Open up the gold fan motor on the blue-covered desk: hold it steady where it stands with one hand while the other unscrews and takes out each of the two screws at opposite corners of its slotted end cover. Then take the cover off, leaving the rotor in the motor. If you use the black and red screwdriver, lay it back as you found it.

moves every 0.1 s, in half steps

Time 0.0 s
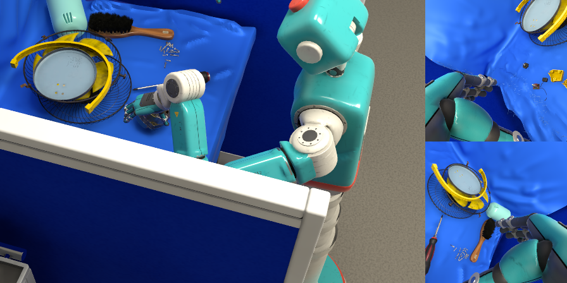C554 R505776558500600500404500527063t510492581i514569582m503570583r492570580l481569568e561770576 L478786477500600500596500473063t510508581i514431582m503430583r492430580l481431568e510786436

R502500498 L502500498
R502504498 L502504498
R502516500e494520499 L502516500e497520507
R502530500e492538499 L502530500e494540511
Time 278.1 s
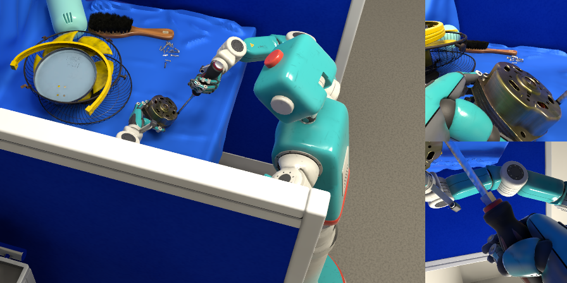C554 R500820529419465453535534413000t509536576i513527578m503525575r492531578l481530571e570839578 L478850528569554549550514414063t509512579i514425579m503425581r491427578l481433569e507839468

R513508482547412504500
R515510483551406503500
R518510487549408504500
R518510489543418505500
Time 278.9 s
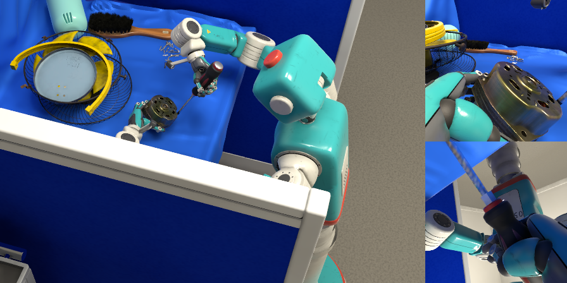C554 R507823524489500401579561491000t509536576i513527578m503525575r492531578l481530571e543830568 L478850528569554549550514414063t510512579i515425579m503425581r491427579l481433569e507839468

R498488500478540500500
R489488504459576497500
R486488511448596495500
R486488515444600495500
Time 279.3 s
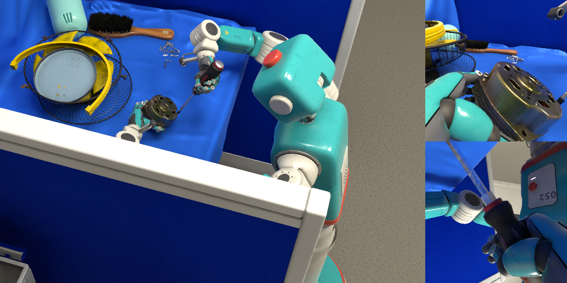C554 R503820525445477419564550442000t509536576i513527578m503525575r492531578l481530571e557836575 L478850528569554549550514414063t511512579i515425579m503425581r491427579l481433569e507840468

R489492518446600495500
R491496520451594496500
R496498513467560497500
hold
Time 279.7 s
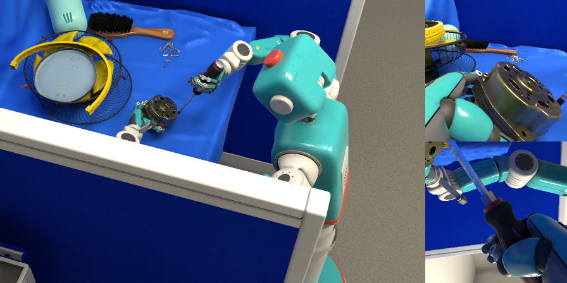C554 R500818531411462476516522404000t509536576i513527578m503525575r492531578l481530571e575838578 L478850528569554549550514414063t510512579i514425579m503425581r491427579l481433569e507839468

R500498502498504500500
R502498500
Rt506518488i499494498
R500500498
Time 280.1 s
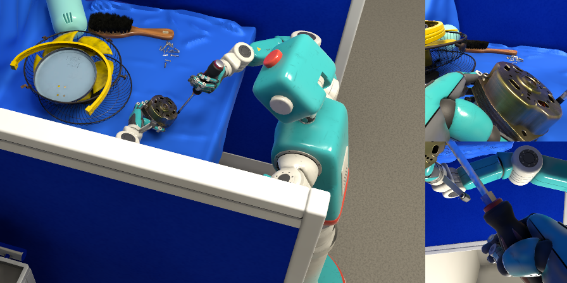C554 R500818531411461478515521403000t509536576i513527578m503525575r492531578l481530571e575839578 L478850528569554549550514414063t510512579i514425579m503425581r491427579l481433569e507839468

R498504498502502500500
R498506498
R500506498502498500500
R503504493508484501500
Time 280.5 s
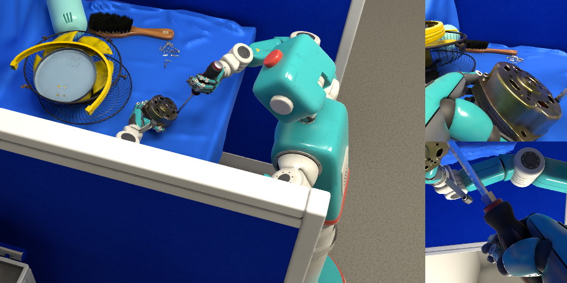C554 R499819531410461478514522404000t509536576i514527578m503525576r492531578l481530571e575839578 L478850528569554549550514414063t510512579i514425579m503425581r491427579l481433569e507839468

R502502489518466501500
R506504485531444503500
R509506482539424505500
R513508482547412504500
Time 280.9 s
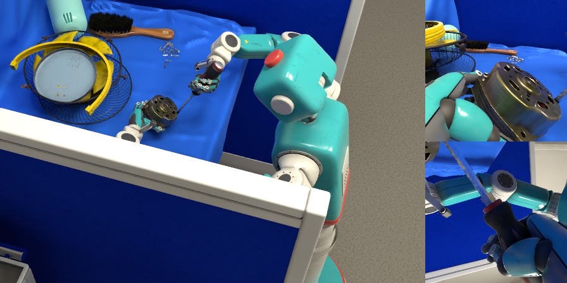C554 R501820528422466447541537417000t509536576i514527578m503525576r492531578l481530571e565839577 L478850528569554549550514414063t509512579i514425579m503425581r491427578l481433569e507839468

R515510481551406503500
R518510485549408504500
R518510489543418505500
R513506494527450504500
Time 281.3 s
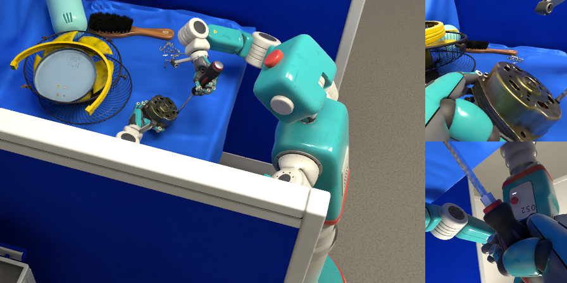C554 R506822524480495402578560482000t509536576i514527578m503525576r492531578l481530571e545832570 L478850528569554549550514414063t509512579i515425579m503425581r491427579l481433569e507839468

R508500497510480500500
R506496499
R506490499496506501500
R498486500478540500500
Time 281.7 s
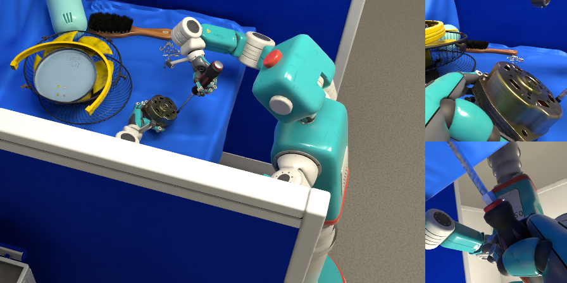C554 R506822524487499401578561489000t509536576i514527578m503525576r492531578l481530571e543831569 L478850528569554549550514414063t511512579i515425579m503425581r491427579l481433569e507839468

R489486504459576497500
R486488511448596495500
R486490515446600495500e614526535
R489492518447600497500
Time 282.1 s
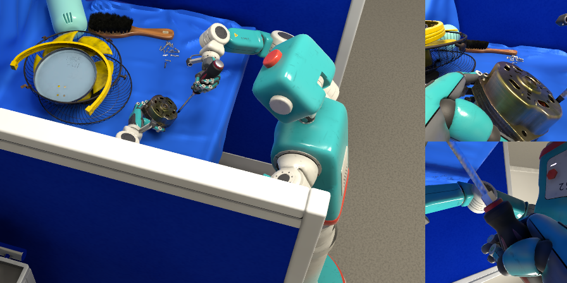C554 R502819527431471433552544427000t509536576i514527578m503525576r492531578l481530571e563837577 L478850528569554549550514414063t511512579i514425579m503425581r491427579l481433569e507840468

R491496520451594496500
R496498513467560497500
hold
R502498500498504500500
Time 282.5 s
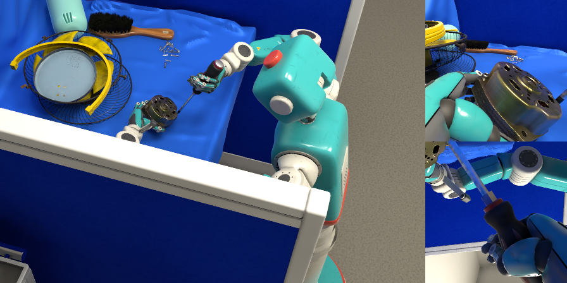C554 R500818531411461478514522404000t509536576i514527578m503525576r492531578l481530571e575838579 L478850528569554549550514414063t510512579i514425579m503425581r491427579l481433569e507840468

hold
hold
R500502498
R500504498498500500500 Lt498496501i498505502m500505501
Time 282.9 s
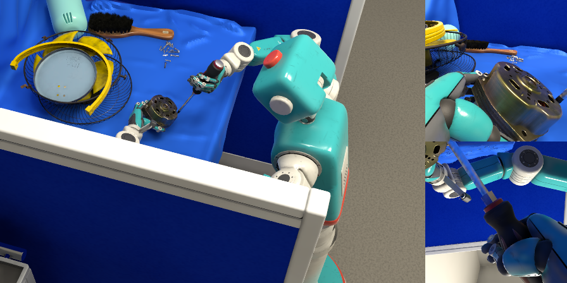C554 R500818531410461478514522404000t509536576i514527578m503525576r492531578l481530571e575838579 L478850528569554549550514414063t510512579i514425579m503425581r491427579l481433569e507840468

R500506498
R499506496500498500500
R501504494508484501500
R503504491518466501500
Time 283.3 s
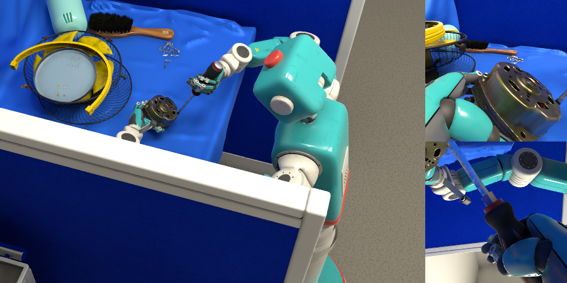C554 R500819530412461473519523405000t509536576i514527578m503525576r492531578l481530571e574839578 L478850528569554549550514414063t509512579i514425579m503424581r491427578l481433569e507840468

R506504487531444503500
R509506480541424505500 Lt501496501
R513508480548412506500i499493496
R515510483550406506500
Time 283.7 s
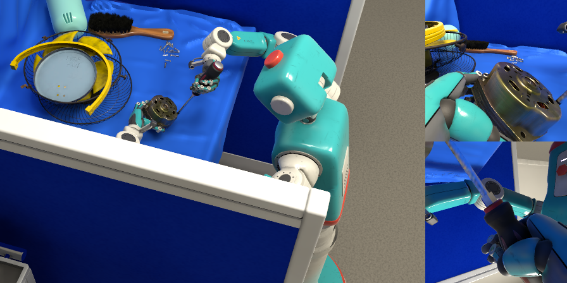C554 R502821526439473426559547435000t509536576i514527578m503525576r492531578l481530571e560838576 L478850528569554549550514414063t509512579i514425579m503424581r491427578l481433569e507839468

R518510487549408504500
R516510489543420505500
R511508494527450504500
R506504497510480500500
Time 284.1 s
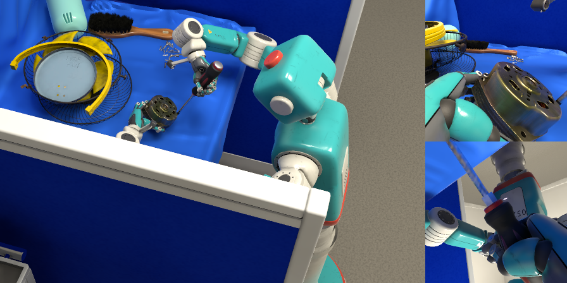C554 R506823524487498401579561489000t509536576i513527578m503525576r492531578l480530571e543831569 L478850528569554549550514414063t509512579i514425579m503424581r491427578l481433569e507840468

hold
hold
R502500498
R504498497
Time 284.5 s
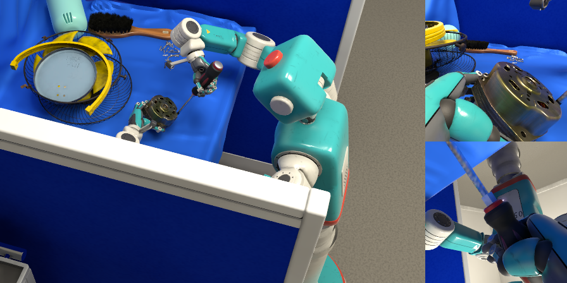C554 R506823524489499401579561491000t509536576i513527578m503525576r492531578l481530571e542831568 L478850528569554549550514414063t510512579i514425579m503424581r491427578l481433569e507840468

R506496497 Lt501496501
R506492499496506501500
R498488500477540498500
R489486504459576497500
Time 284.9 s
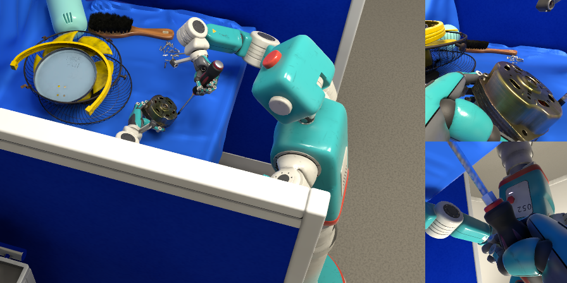C554 R505821524470489405576558469000t509536576i513528578m503525576r492531578l481530571e546832571 L478850528569554549550514414063t511512579i514425579m503425581r491427579l481433569e507840468

R486488511448596495500
R484488515444602495500
R487492518446602495500 Lt498496501
R491496520451594496500
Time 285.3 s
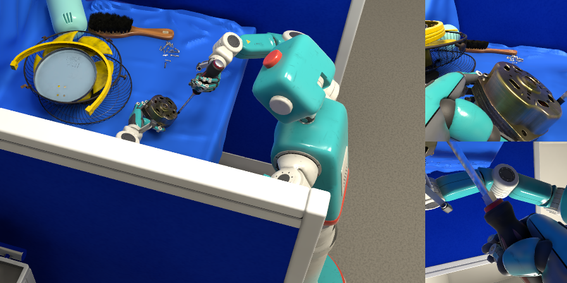C554 R500818529416463459531530410000t509536576i513528578m503525576r492531578l481530571e569838578 L478850528569554549550514414063t511512579i514425579m503425581r491427579l481433569e507840468

R498498513469558497500
R501498504487522498500
hold
hold
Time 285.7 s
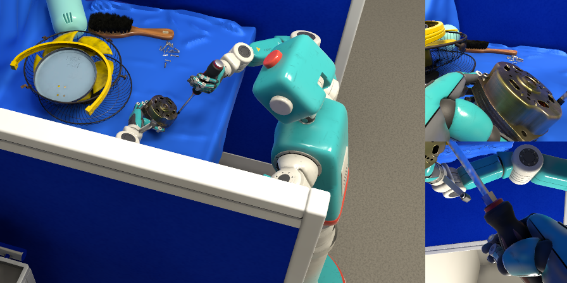C554 R500818531410461478515521403000t509536576i513528578m503525576r492531578l481530571e575839578 L478850528569554549550514414063t510512579i514425579m503425581r491427579l481433569e507840468

R510490490511492504500
R517480483523484506500
R523476480532476507500
R525476480536472506500
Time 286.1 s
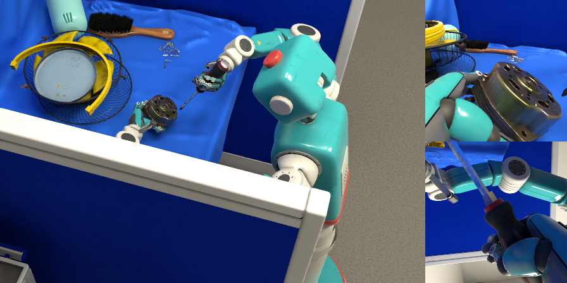C554 R503815528415462464523535409000t509536576i513528578m503525576r492531578l481530571e574834580 L478850528569554549550514414063t510512579i514425579m503425581r491427579l481433569e507840468

R525480482540468507500
R524482484546464510500
R523488490551460512500
R519496495555458511500
